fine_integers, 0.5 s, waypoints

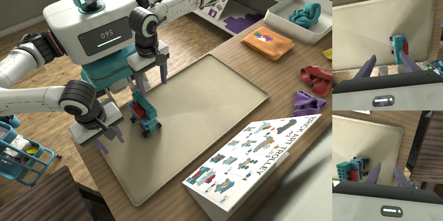R 494 -183 194, 0 0 -100, 8 -100 0, 48. L 389 47 225, 0 0 -100, 8 -100 0, 88. Base. Camera 804 -149 761, -47 27 -84, 56 83 -5
49433,-18339,19406,31382,1307,32,4834,38852,4676,22516,31366,1232,71,8765,0,0,0

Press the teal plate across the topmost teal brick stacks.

49438,-18325,19398,31374,1310,32,4834,38890,13131,22433,31407,1231,29,8986,-2,6,-1
